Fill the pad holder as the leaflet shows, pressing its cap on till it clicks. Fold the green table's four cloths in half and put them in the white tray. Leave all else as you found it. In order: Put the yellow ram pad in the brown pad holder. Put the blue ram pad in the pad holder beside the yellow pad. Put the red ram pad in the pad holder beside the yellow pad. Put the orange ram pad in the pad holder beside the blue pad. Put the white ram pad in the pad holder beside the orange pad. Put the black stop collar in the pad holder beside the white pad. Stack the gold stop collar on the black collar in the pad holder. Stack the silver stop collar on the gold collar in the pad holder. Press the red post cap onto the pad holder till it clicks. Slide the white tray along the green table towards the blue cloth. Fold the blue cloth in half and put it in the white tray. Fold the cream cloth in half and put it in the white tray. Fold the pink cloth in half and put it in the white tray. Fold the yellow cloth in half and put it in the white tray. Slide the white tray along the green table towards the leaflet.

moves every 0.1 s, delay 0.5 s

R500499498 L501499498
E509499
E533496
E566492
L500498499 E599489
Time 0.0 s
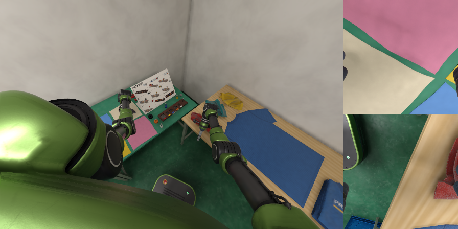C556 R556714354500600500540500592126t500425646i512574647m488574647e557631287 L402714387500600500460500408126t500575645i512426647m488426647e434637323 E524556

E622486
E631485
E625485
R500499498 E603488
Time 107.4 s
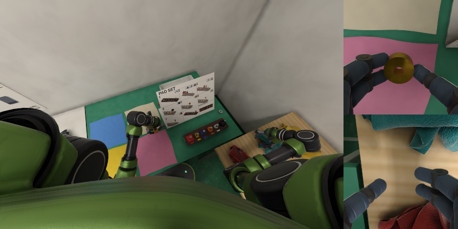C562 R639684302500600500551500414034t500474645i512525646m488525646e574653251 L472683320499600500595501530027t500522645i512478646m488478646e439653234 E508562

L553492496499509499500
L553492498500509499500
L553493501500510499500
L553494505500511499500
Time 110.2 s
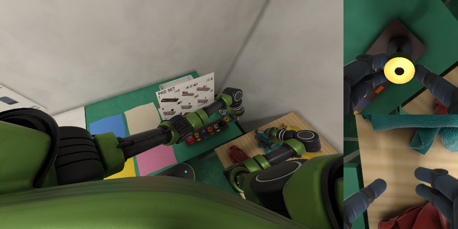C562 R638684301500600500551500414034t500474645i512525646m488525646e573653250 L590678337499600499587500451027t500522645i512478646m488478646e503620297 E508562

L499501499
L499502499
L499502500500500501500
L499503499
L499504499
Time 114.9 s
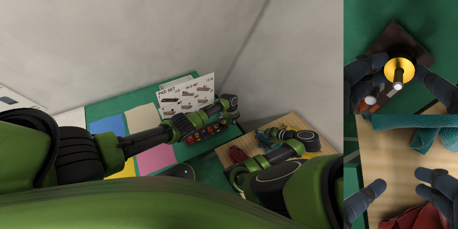C562 R639684301500600500551500414034t500474645i512525646m488525646e573653250 L591690337499600500587501451027t500522645i512478646m488479646e505618298 E508562

Lt500502500i500498500m500498500
Lt500503500i500497500m500497500
Lt500505500i500494500m500494500
Lt500507500i500492500m500493500
Li500495500
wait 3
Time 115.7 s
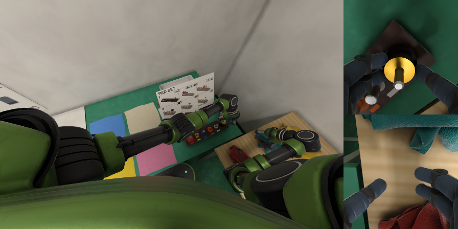C562 R639684301500600500551500414034t500474645i512525646m488525646e573653250 L590690337499600500587501451031t500525645i512476646m488477646e505618298 E508562

hold
hold
hold
hold
hold
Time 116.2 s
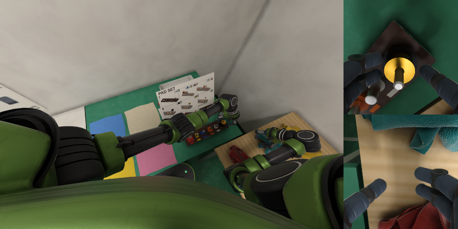C562 R639684301500600500551500414034t500474645i512525646m488525646e573653250 L590690337499600500587501451046t500532645i512469646m488469646e505618298 E508562

L498492499
L497485499
L496474498
L492466497
L481463494500498500500
L468468490500495500500
L456481487500492500500
L449492485500490500500
L446500484499489500500
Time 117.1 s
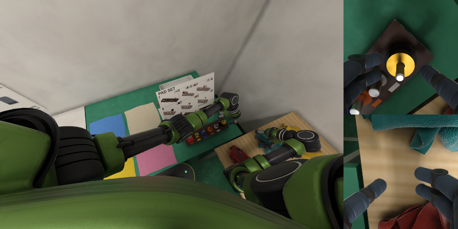C562 R638684301500600500551500414034t500474645i512525646m488525646e573653250 L590686337499600500587501451046t500532645i512469646m488469646e504620297 E508562

L446503483499489500500
L446504484500488501500
L446504484500488501500
L446504484500488500500
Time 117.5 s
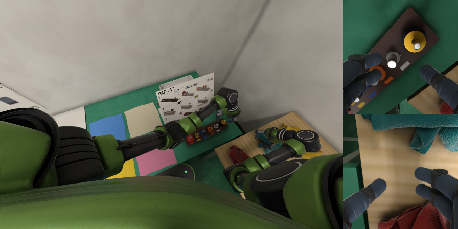C562 R638684301500600500551500414034t500474645i512525646m488525646e573653250 L583675335499600500589501454046t500532645i512469646m488469646e495631292 E508562

L446504484500489500500
L446504484500489500500
L447504484499489501500
L447504484499489501500t500496499i500502500m500503500
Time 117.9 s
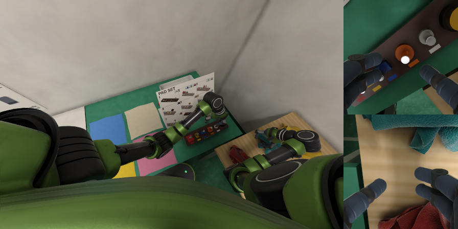C562 R639684301500600500551500414034t500474645i512525646m488525646e573653250 L562675329500600500595500468046t500532645i512469646m488469646e479644284 E508562

L447504484500489501500t500499500i500499500m500500501
L446504485500488500500t500496500i500503500m500503500
L446504488500488500500t500501500i500499500m500501500
L446505492500489500500t500497500i500503500m500503499
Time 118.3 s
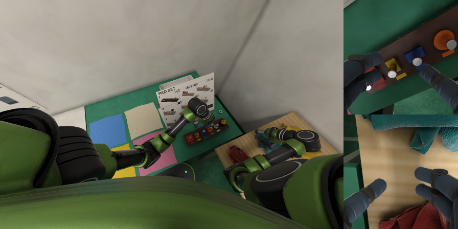C562 R639684301500600500551500414034t500474645i512525646m488525646e573653250 L545676324501600500598499481046t500532645i512469646m488469646e464652274 E508562

L446505495500490501500t500500501i500500501m500501500
L445506499500491501500i500501500
R499499500t500499500i500501500m500501500 L445506501500491501500t500499500
R497499503500499500500 L445506503500491500500t500500499i500501500
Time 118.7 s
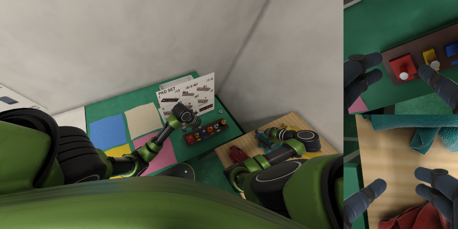C562 R639684301500600500551500414034t500474645i512525646m488525646e573653250 L524678318501600500600499497043t500530645i512470646m488470647e449655262 E508562

R495499508500498500500t500498500i500502500m500502500 L445506504500491500500
R491498516500497500500 L445506504500490501500t500501500
R488498523500496500500t500498500i500502500m500502500 L445507505500490501500
R485498529500494500500 L446507506500491501500
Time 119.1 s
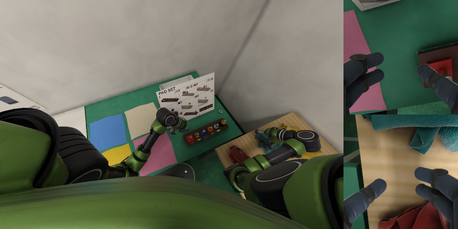C562 R639684302500600500551500414034t500474645i512525646m488525646e574653251 L505680316501600500600499510040t500529646i512471647m488472646e439656250 E508562

R483498533500493499500t500498500i500502500m500502500 L447507510500492501500
R482498535501493499500 L450506518501494501500
R481498535501493500500t500498500i500502500m500502500 L455505527
R481498535501493500500i500502500 L462504537500501501500
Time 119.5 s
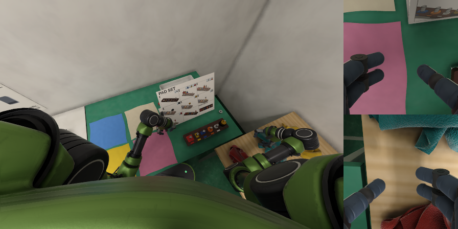C562 R638684305499600500553500415037t500472645i512527646m488527647e574653252 L485682318501600500598499522040t500529645i512472647m488472647e436654239 E508562

R481498535500493500500t500498500i500503500m500502500 L469503544500505501500
R480498534500493500500i500502500 L474502548500506501500
R479499533500493500500t500498500i500502500m500502500 L477502549500507501500
R478500533501491500500 L478502549500507501500
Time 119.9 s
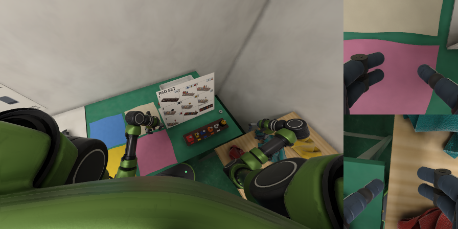C562 R632683316500600500559500419041t500470645i512528646m488529647e574652255 L466685322501600500595499532040t500529645i512472647m488472647e441653234 E508562

R478500533501488500500 L478501549500507500500
R477501532501486500500 L479501550501506500500
R476501532501484500500 L481501550501506500500
R475501531501484500500 L488502551501507500500
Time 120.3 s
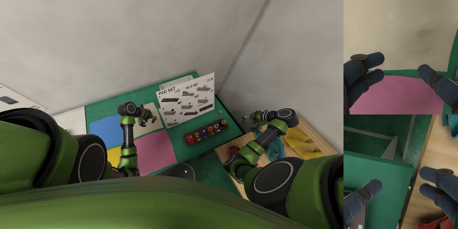C562 R626683329500600499566499425045t500468645i512531646m488531647e575651261 L454686336501600500596499528040t500529645i512472647m488472647e444656249 E508562

R475502531500483500500 L497502550501508500500
R475503529500483500500 L515503543501512500500
R474503529500483501500 L531503535501515501500
R473505528501484501500 L544503527501517501500
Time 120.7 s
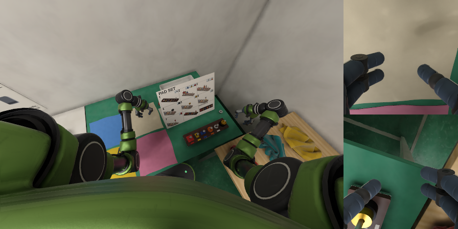C562 R618683341500600500576499435048t500467645i512532646m488532647e576649267 L447687355501600499598499520040t500529645i512472647m488472647e441655269 E508562

R473506527501485500500 L548502522501517500500
R475509523501489500500 L547502517500517499500
R477511517 L541502515500515499500
R483511509 L532501511500511500500
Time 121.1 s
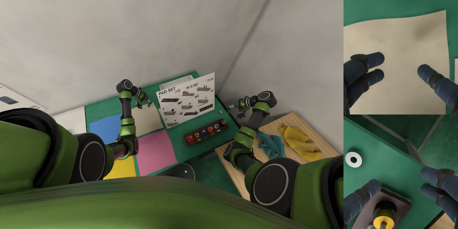C562 R609685352501600500588499452048t500467645i512532646m488532647e576646274 L445688372501600500600499510040t500529645i512472647m488472647e439650287 E508562

R489510503 L522500507501508500500
R494506499 L512500503
hold
hold
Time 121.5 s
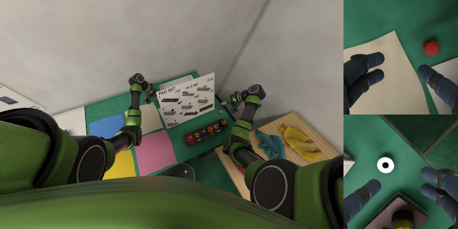C562 R599687362500600500595500469048t500467645i512532646m488532647e575643281 L461690381500600500599500488040t500529645i512472647m488472647e443646298 E508562

R500499499
hold
hold
hold
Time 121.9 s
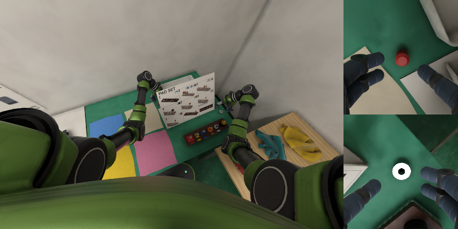C562 R595691365500600500596500470048t500467645i512532646m488532647e573643282 L471690384500600500597500477040t500529645i512472647m488472647e447643303 E508562

L500499499
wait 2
R499502499t500502500i500499500m500498500 L500502499t500499500
R499505499t500505499i500496499m500496499 L501505498i500501500
R499510499t500502500i500498500m500498500 L501510497t500496499i500503499m500503499
R499514500t500505499i500495499m500496499 L501514497t500499500i500501500m500501500
R499517499499501500500t500499501i500500501m500500501 L500516497t500497500i500503500m500503500
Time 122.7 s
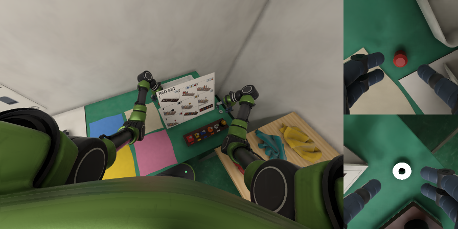C562 R595691365500600501596500470048t500467645i512532646m488532647e573643282 L471690385500600500597500477040t500529645i512472647m488472647e447643303 E508562

R500517500t500499501 L500516497t500501500i500499500m500499500
R500513499i500501501 L500513497t500500501i500501500m500500501
R500509500 L500509497t500501500i500499500
L500505498
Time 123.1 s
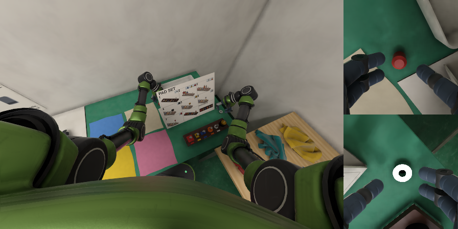C562 R595693365500600501596500470042t500470645i512530646m488529646e573643282 L472692385500600500597500477038t500528645i512473646m488473646e447643303 E508562

Lm500501500
hold
hold
Rt500504500i500495500m500495500 Lt500496500i500504500m500505499
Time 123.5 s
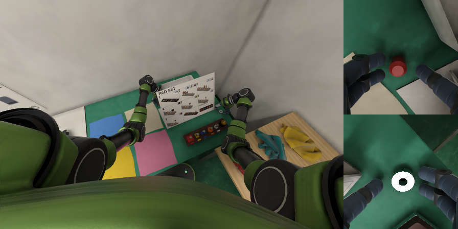C562 R595699365500600499595500470043t500470646i512530647m488529647e573643282 L472698384500600500597500476036t500527645i512474646m488474646e447643302 E508562

Rt500505500m500494500 Lm500506499
Rt500505500i500495500 Lt500496500i500505500
R499501499t500505500i500495500m500494500 Lt500496500i500505500m500505500
Rt500505500i500495500m500493499 Lt500496500i500504500m500504500
Rt500505500i500495500 Lt500496500i500504500m500504500
